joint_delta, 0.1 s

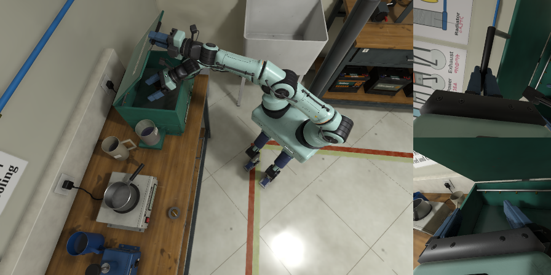R joints 82 80 127 111 44 -74 44, 460 -500 245, 85 -38 -36, -43 -90 -6, 94. L joints -71 66 -21 33 71 0 22, 364 -500 471, 52 -84 13, 9 -10 -99, 13. Torso joints 327. Camera 619 170 993, -24 -37 -90, -77 64 -6

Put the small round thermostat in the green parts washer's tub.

R427494469490481535497500 L498506489491505498504487
